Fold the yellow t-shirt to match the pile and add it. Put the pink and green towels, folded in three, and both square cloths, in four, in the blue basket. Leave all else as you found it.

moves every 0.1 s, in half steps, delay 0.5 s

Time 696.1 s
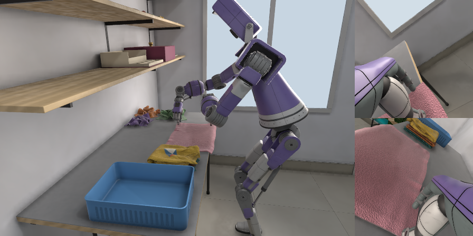C518 R498631637500600500475499403026t515518625i515576625m506543574r490540566e572566664 L554631628500600500484500401026t515481625i515425626m506456574r490459566e547587531

Rt501514497i501488498m500500498r500500497 L499504496t501486498i501512498m500500497r500500497
R499504496t501522495i502481496m501500497 L498504495t502480496i502518496
R499504496t501520495i502481495m501500497r500500497 L499502496t502480495i502517495m500500497r500500497
R499502496t501514496i501486496m500500497r500500497 L499502496t501483495i501513496m500500497r500500497
R499500496t501509498i501491498m500500497r500500497 L499502496t501489497i501508498m500500497
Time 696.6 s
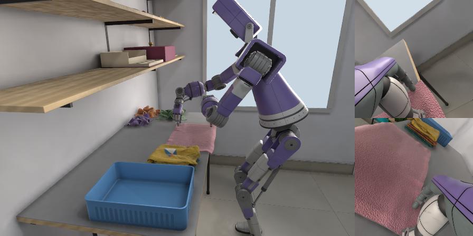C518 R498632637500600500474499403025t515519625i515574626m506543574r490540566e572566663 L554632628500600501484501401025t515481625i515427625m506456574r490459566e548587531

R499500496t501508498i501492498m500500497r500500497 L498500495m500500497r500500497
R499500496t501510497i501491497m500500497r500500497 L498500493t500491498i501508498m500500497r500500497
R500500494t501511497i501490497m500500497 Lt500490497i501510497m500500497
R498502493t501511497m500500497r500501497 L499500496t500489497i501511497m500500497r500499497
R498502495t502512496i502489496m500500497 L498500495t501489496i502512496m500500497
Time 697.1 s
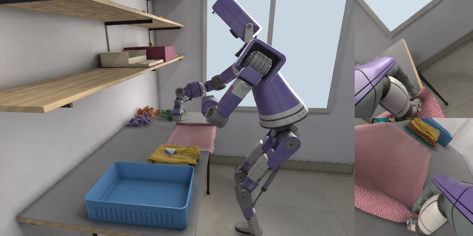C518 R498633636500600500474499403000t516538621i517557622m506543569r490540561e571567663 L554633627500600500484500401000t516462621i517444622m507456569r490459561e547587529

R498500495t502513496i502488496m500501498 L498502493t501488496i502513496m500499498
R500500494i502487495r500501499 Lt501487495i502513495m500499498r500499499
R500502494m500501499 L499500496t501486495
Rt502514495i502486495m500501499r500501499 Li502513495r499499499
hold
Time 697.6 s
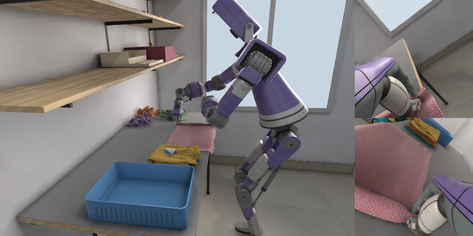C518 R498633634500600500474500403000t515539622i517556623m507543564r490541557e571567662 L554633626500600500484500401000t516461622i516444623m507456564r490459557e547587528

Li502514495
Rt502515494i502486494r500501500
R500502500 Lt501485495
hold
Lt501484494i503515494
hold
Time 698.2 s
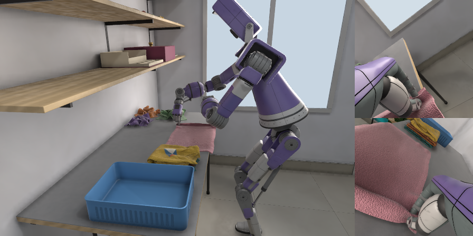C518 R498632633500600500474500403000t515539623i516556624m507545562r490543556e571567662 L554632625500600500484501401000t516461623i516445624m507455562r489457555e547587527

hold
R499496497 L499496497
R497488497e497490508 L500488494498502499500
R498482495501500498500 L498482493
R498478495 L498478493
R496476492 L498476493499500502500
R497476490 L499474491
R496476488503500499500 L498476489502502501500
R497472486504500499500 L497474484505502498500e486492480
R496470482507500498500 L497470480507500498500
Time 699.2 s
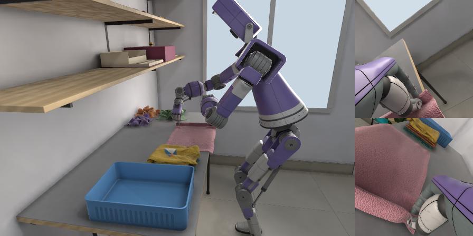C518 R498630632501600500475500403000t515539623i516556624m507545562r490544556e571565664 L554630624500600500483500401000t517461623i518445624m507455562r489457555e546587526

R495472477507500498500 L497470478507500498500
R496474475505500498500 L496474475505500498500
R496476475505500498500 L497476473504500499500
R495478473507500498500 L497478471507500498500
R494480470509500499500 L496482471509500499500
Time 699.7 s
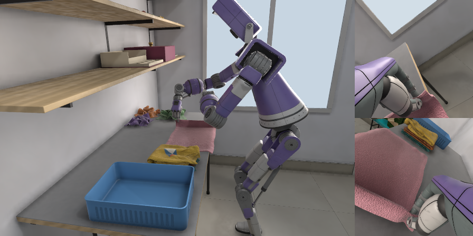C518 R497623629501600502474502403000t515539623i516556624m507545562r490544556e570563665 L553623620500600502482502402000t517461623i518445624m507455562r489457555e543585522

R494482468509500499500 L494484468509500499500
R493484466510500497500 L495484466510500497500
R492488468510500497500 L496488464510500497500
R493490466510500497500 L495492466509500499500
R495498466510500497500 L494498464509500499500
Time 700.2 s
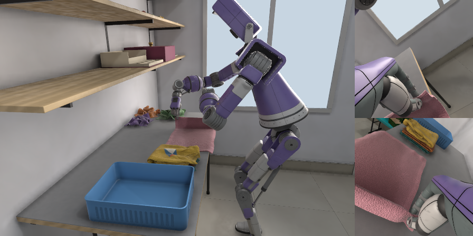C518 R496616623503600509475509404000t515539623i516556624m507545562r490544556e566561664 L552616614501600508482508402000t517461623i518445624m507455562r489457555e542585513

R494500464510500497500 L495500462510500497500
R492502463510500497500 L495502460510500497500
R493504461510500497500 L495504462511500498500i502516493
R494506464511500498500t502516494 L494506464511500498500
R495506466511500498500 L494508464510500497500
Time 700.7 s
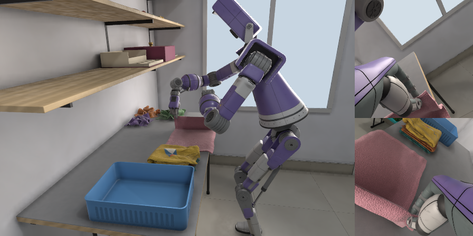C518 R494613614505598518475518405000t515539623i516555624m507545562r490544556e561560659 L551613605503599517483517403000t517461623i518444624m507455562r489457555e543584500

R495510466510500497500 L496510464510500497500
R494512468509500499500 L495514466509500499500
R494516470509500499500 L494518468509500499500
R493520472510500497500 L496520471509502499500
R494522475510500497500 L497522473510502497500
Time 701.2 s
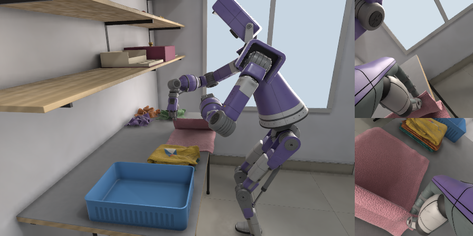C518 R493614605508596527475528407000t515539623i516555624m507545562r490544556e554560652 L549613595505596527484527405000t517461623i518444624m507455562r489457555e547580485

R496522475509500499500 L498524476510500497500
R497522480507500498500e487498476 L499522478509500499500
R498522482505500498500 L499522480506500500500
R497522486506500500500 L497522484505500498500
R497522486506500500500 L497522486505500498500
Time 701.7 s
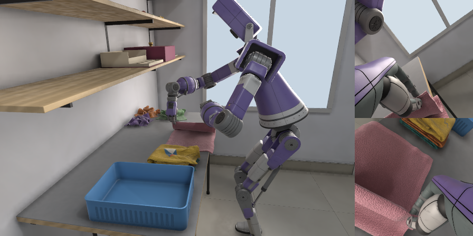C518 R491618597510593535476537410000t515539623i516555624m507545562r490544556e549561643 L548617587506594535483535408000t517461623i518444624m507455562r489457555e550576475

R498520489505500498500 L498520489506500500500
R499514491505500498500 L500516489506500500500
R500508494 L500510494
R499502497
hold
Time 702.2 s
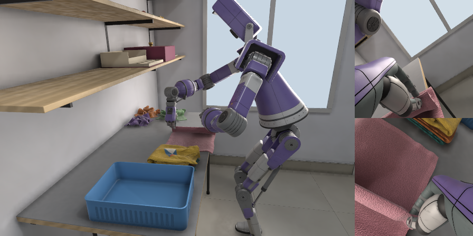C518 R490624592511590541477543413000t515539623i516555624m507545562r490544556e546561636 L547623582508591541484542411000t517461623i518444624m507455562r489457555e552573471

hold
hold
hold
R499500497 L501498498t500487496i500514495
R499498496t502515495i502487495 L499498496t500488496i500512495
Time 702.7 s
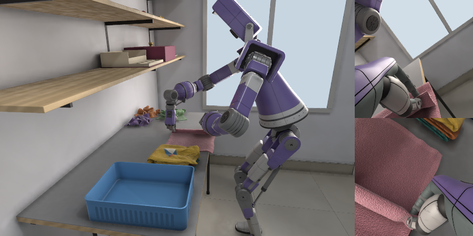C518 R490626591512589544477545414000t515539623i516555624m507545562r490544556e546561634 L547626580508589544484545412000t517461623i518444624m507455562r489457555e553574470

R498498493t501510497i501492497m500500502r500499502 L498498493t500493498i500508497m500501503r501501502
R498498493t501500500i500501500m500499507r500497506 L498498493t500501500i500501499m500501507r501501505e496492494
R498498493t500489501i499510501m500500507r500499507 L500498494t500511501i499491501m499500507r501504507
R498498495t500492501i499506502m499499509r500498507 L500498494t499507501i499495501m499500508r500503507
R498498495t500488501i499511502r500499505 L498498493t500511501i499490501r500501506
R498498493t500496500i500503500m500499504 L498498493t500503500i500497500m500501504
R498498493t500492500i500507499 L498498493t500507500i500493500m500500502r500499502
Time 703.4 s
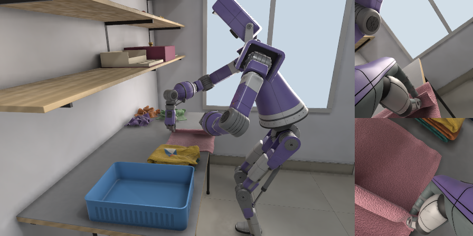C518 R490626590512589544477545414000t515539623i516556624m507544565r490542558e545561633 L547626579508589544484545412000t515461623i516443625m507456565r490458558e553573469

R500498494t500499500i499500500 L498498493t500501500i500499500
R500496489t500495500i500505500 L498496489t500506500i500494500
R497494484i500503500 L499494485t500502500i499498500
R497492480t500494500i500506500 L497492480t500507500i499493500
R495490477t500498500i500502500 L495490479t500502500i499498500
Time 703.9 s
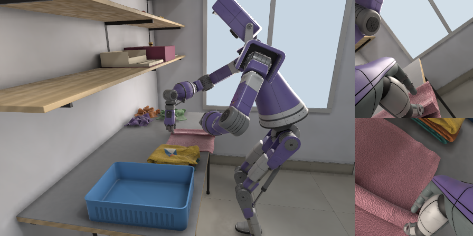C518 R489626588512589544477546414013t515526624i516567625m506543574r490540566e545561631 L547625577508589544484545412012t515472624i516434625m506456574r490460566e553571467

R495490477t500496500i500504500 L495490477t500505500i500495500
R496488475t500498500i500502500 L495490477t500502500i500499500
R496488475t500497500i500503500 L495488477t500504500i500497500
R495486477 L495486477
R497482480 L495484477
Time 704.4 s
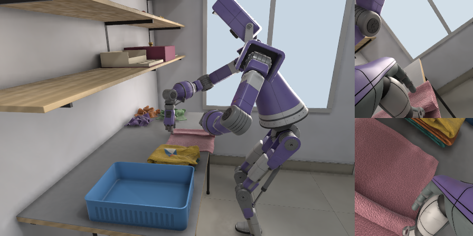C518 R489624584512589544477545414023t515520624i515573625m507543574r490540566e543560628 L546623573508589544484545412022t515479624i515427626m506456574r490460566e555568464

R497476480 L497478480
R497472480 L496472482
R497470480 L496470482
R497474484 L495474483
R496478488 L498480487
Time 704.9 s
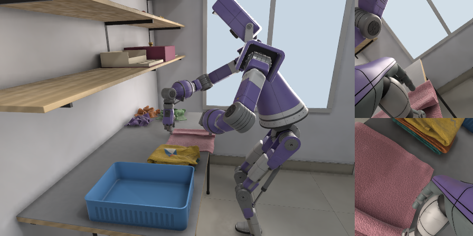C518 R488620577512589544477546414027t515517624i515576625m507543574r490540566e541559624 L545620567508589544484545412027t515483624i515424626m506456574r490460566e556564459

R498488493 L500488494
hold
hold
hold
R509506512497500501500t500502500i500499500 L493506513496500501500t500497500i500503500
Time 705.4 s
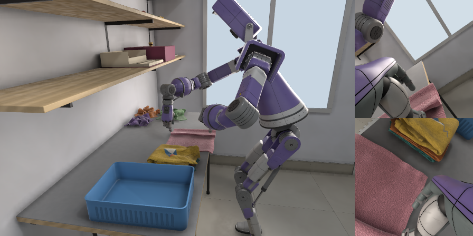C518 R487613573512589544477545414027t515517624i515576625m507543574r490540566e539555621 L544613562508589544484545412028t515483624i515424626m506456574r490460566e557558455

R517512523493500502500t500506499i500495499m500500499r500500499 L489512526493500502500t501492499i501508499m500500498r500500498
R524518534490500503500t500503500i500498500m500501500r500500501 L487516538491500501500t500495500i500506500m500501500r500499500
R526520539490500503500t500504500i500496500 L485520543491500501500t500496500i500505500m500500501r500500501e465524538
R529522542491500501500t500503501i500497501m500500501r500500501 L483522547491500501500t500498500i500504500m500500501r500500501
R529522542491500501500t500506500i500494500e532516558 L481522546491500501500t500495500i500505500
R531524543490500503500t500503500 L483522547490498503500t500497500i500505500
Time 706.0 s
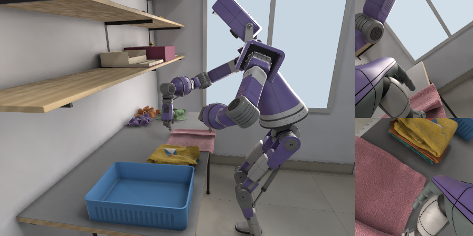C518 R488613574511590543477544413026t515518624i515576625m507543574r490540566e541557625 L543613564507590542484543411026t515482624i515425626m506456574r490460566e555559457

R530522541490498503500t500505499i500494499m500500499r500500499 L482522545490498503500t500495500i500505500
R526522535491498501500t500501500i500498500m499500500 L486522540491500501500i500505500
R521522531491500501500t500503500i500496500 L488522534491500501500t500497500i500505500
R515520522491500501500t500503500i500497500 L491520524490500503500t500497500i501505500
R510518514491500501500t500504500i500496500 L493516514492500504500t500497500i501505500
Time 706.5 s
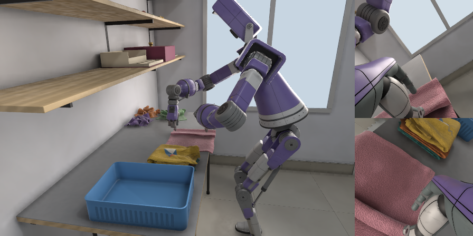C518 R495619584509593535476536410016t515525624i515569626m507543574r490540567e549563640 L538619575507593535484536408014t515474624i515434626m506457574r490460566e547567469

R506518508t500504500i500496500 L497516508t499496500i500504500
R501516503i500496500 L499516502t500496500
R500514500t500503500i500495500 L500516500t500496501
R501514498t500503500i500495500 L500514500t500496500
R500512500t499504500 L500512500t500498499i501504499
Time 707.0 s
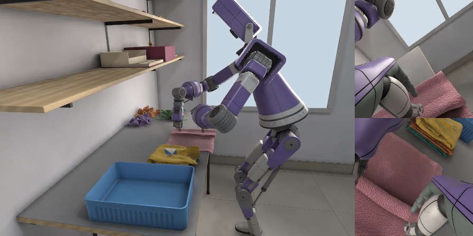C518 R501625592507596527476528407009t515529624i516564625m506543574r490540566e557567649 L535625584505596527483527405006t515470624i516441626m506457574r490460566e543572478

R500508500 L500508500t500498500i500500499
R500504500t500501499i500497499 Li500499500
Rt501507498i501491497m501500498r500500499 L501502498
R498502493t500501500i500499500m501500500r500500501 L499500491t500498500
R497502484t501507498i501494498m500500499r500500499 L499500485
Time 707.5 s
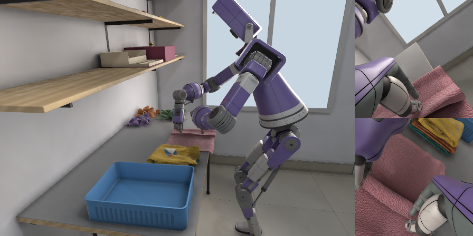C518 R501629592507596526476527407001t515534624i516557626m506543574r490540566e558568648 L535629584504596526483526405000t515464625i516444626m506457574r490460566e543574479

R495500477499500502500t501513495i502489495m500500497r500500497 L496500482
R495498477t500499501i499504501m500500501r500500501 L496500482t500501500
R497500480t500501500i500499500m500500501r500500501 L496500482
R497500480t501508497i501493497m500500499r500501499 L496502482t500502500
R495500479t500499501i499503501m500500501r500500501 L497502480
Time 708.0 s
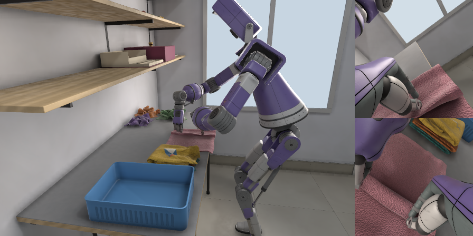C518 R501630592507596526476527407000t515538623i517552624m507543574r490540566e558568647 L535629583504597526483526405000t515461624i516444626m506457574r490460566e544573478

R495500479t500498501i499506502r500500501 L497500480
R497500480i499506502 L496500482
R497500480i499505501 L496500482
R497500480i500501500 L496500482
R495500479i500499500 L496500482
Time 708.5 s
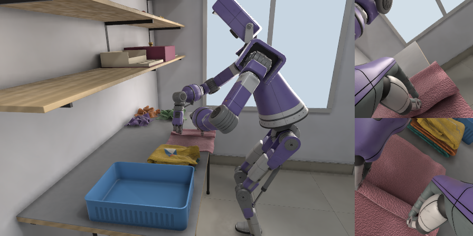C518 R500630586506597525476526407000t515540623i517551624m506543572r490541564e556569643 L534630578504596526483526405000t515461624i516444626m506457574r490460566e545571474

R497500480 L497500480
R497500480 L496500482
R497500478 L496500482
R497500480 L496502482
R497500480 L496500482
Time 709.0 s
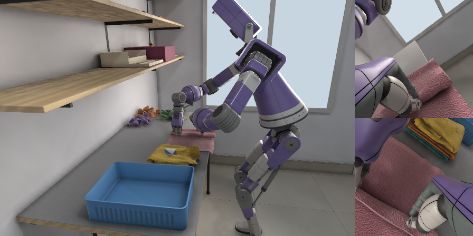C518 R499630580506597525476526407000t515538624i516558626m506543574r490540566e554569639 L533630573504596526483526405000t515462624i516444626m506457574r490460566e546569471

R497500480 L496500482
R495500479 L499500480
R497498480 L498498482
R497488486 L497488486
R498476489 L498476489
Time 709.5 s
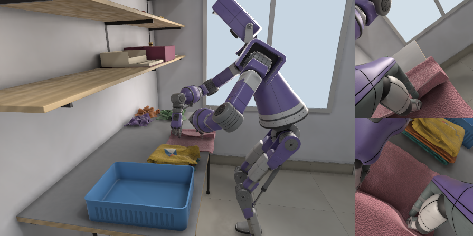C518 R498630575506597525476526407000t515538624i516556626m506543574r490540566e552570635 L532630568504596526483526405000t515462624i516444626m506457574r490460566e547567467

R497468490e489484502 L499470491
R499468491 L499470491
R499470491 L499470491
R499472491 L497470490
R498482495 L498482495
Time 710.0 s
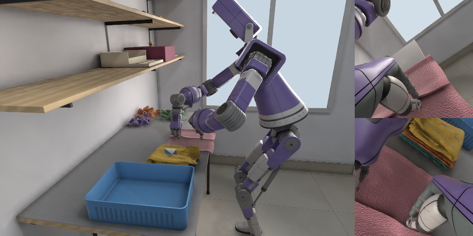C518 R497628570506596526476526407000t515538624i516556626m506543574r490540566e550569631 L531628564504596526483526405000t515462624i516444626m506457574r490460566e549564464

hold
R500500500
L500500500
R502498501t500497500i500502499 L499498497498500499500t500502500i500498500
R509494510496502501500 L490492480496500501500
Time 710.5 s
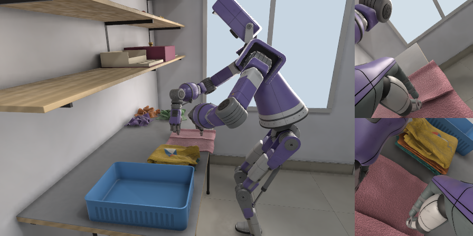C518 R497620568506597525476526407000t515538624i516556626m506543574r490540566e548566632 L530620561504596526483526405000t515462624i516444626m506457574r490460566e549560461

R517490523493502502500i500502500 L480486461494500500500t500503500i499497500
R525488532493502502500t500497500i499503500 L475480446491500501500t500503500i499497500e503460473
R526484535493504502500t500496500i499504500 L469478438491500501500
R528484534491504501500 L468476435491500501500t500503500i499496500
R530486530491502501500t500497500i499503500 L467478439491500501500i500497500
R528490523493502502500t500497500i499503500 L469484451491500501500t500504500i499496500
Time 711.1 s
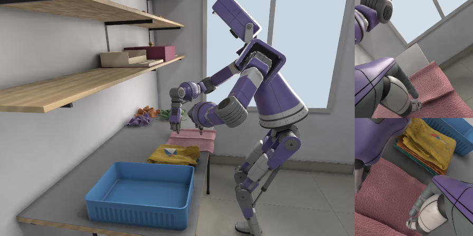C518 R498619569506597523475524406000t515536624i516558625m506543574r490540566e550566635 L529619558504597524483524404000t515464624i516443626m506457574r490460566e549557459

R528492512493502502500t500497500i499504500 L469490463493500502500
R532496501494502500500t501497500i500504500 L467496480493500502500t500504500i499496500
R536500494494502500500t501497500 L463498491494502500500t500502500i500497500
R543504486496502501500t500497500i500503500 L453500500496504501500t500504500i500496500
R548504483496502501500t500497500i500503500 L446502504496504501500t500502500
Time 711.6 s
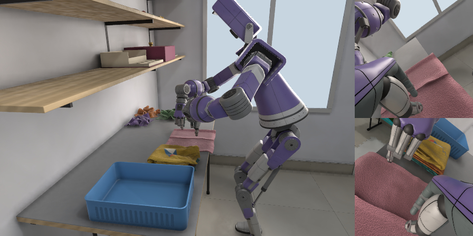C518 R505615577505599516472517405006t515531624i515562625m506543575r490540566e558568648 L521613542503599516483516403005t515468624i515439625m506456574r490460566e551547453

R554504479496502501500t500497500i500504500 L440504506496502501500t501504500i500496500
R557504478495502502500t500497500 L439502510495502502500
R557506478495502502500t500496500i500503500 L440502513495502502500t500504500i499496500e461510539
R555506477496502501500i500503500 L442502513495502502500i500497500e461506539
R548508479496502501500t500497500i500503500 L447504511496504501500t500504500i500496500
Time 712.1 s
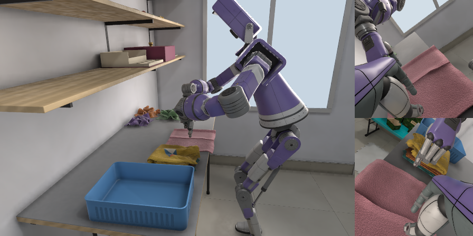C518 R515615576504599511470511405013t515527624i515566625m506543575r490540566e564571652 L510612538503599511481512402013t515473624i515434625m506456574r490460566e547549457

R540508478496502501500t500497500i499503500 L455506512496504501500t500502500i500498500
R529508468496500501500 L464508512495502502500t500502500i500498500
R519510454497498501500e492514474 L470514513495500502500t500502500
R510514436497498501500 L476522515496500501500i500499500
R503516420496498501500t500499500i500501500 L478526515496500501500i500499500
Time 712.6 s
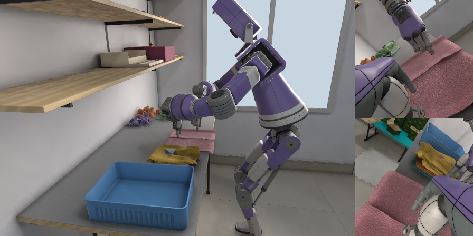C518 R529616570502600506468507405020t515522624i516571625m506543575r490540566e572576653 L495613541502600507479507402020t515477624i515429625m506456574r490460566e537553467

R497516412496498501500 L479526516
R495514413497496501500t500499500i500501500 L484526515497498503500t500501500i500499500
R495512424497496501500 L486524514
R496510439497498503500 L490520511497500501500
R499506468 L494510506497500501500
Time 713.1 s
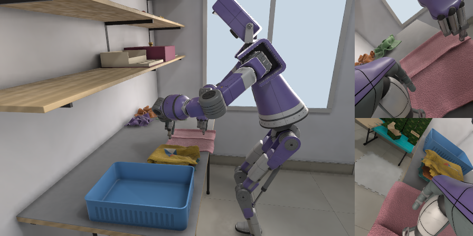C518 R535619557502600503468503405024t515520624i515574625m506543574r490540566e570581644 L486617544502600503477503403024t515480624i515426625m506456574r490460566e531556475

R500502489497500501500
L500500500
hold
R500502500 L501502498
R501514503 L501514498
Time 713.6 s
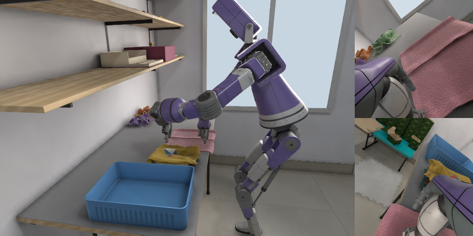C518 R534622538500600501471501404025t515519624i515575625m506543574r490540566e566585629 L482623548501600500478500403025t515481624i515425625m506456574r490460566e529558481

R503526503 L499526497
R502534505 L499532497
R501532503 L501530498
R499528502 L501526498
R500520500 L498520499
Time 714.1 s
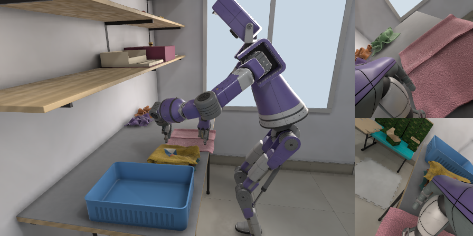C518 R534623537500600500471500404025t515519624i515575625m506543574r490540566e567585629 L482623548500600500478500402025t515481624i515425625m506457574r490460566e529558481

R500514500 L500514500
R500510500 L500512500
R500506500 L500506500
Rt500502500i500498500 Lt500498500i499502500
R501504503t501505500i501496500m500500499 L501504503t500493499i500507499m500500499r500500499
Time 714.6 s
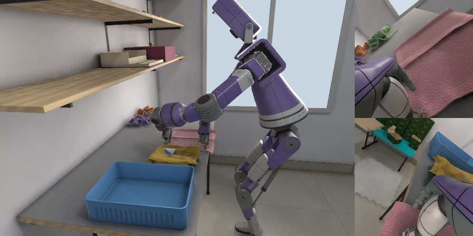C518 R535631538500600500471500404025t515519624i515575625m506543574r490540566e569587630 L482631547500600500478500402025t515481624i515425625m506457574r490460566e530561484

Rt501512498i502489498m500500497r500500498 L501504504t501485497i501514497m500500497r500500497
R502504505t501520496i502481496r500500497 L501502504t502479495i503520495m500500497
R502504507t501520496i502482496m500500497 L501502503t502482496i502517496m500500497r500500497
Rt501515496i501487497m500500497r500500497 L501500504t501488497i501512497m500500497r500500497
R501500504t501511497i501491498m500500497r500500497 L501500504t500492498i500508498m500500497r500500497
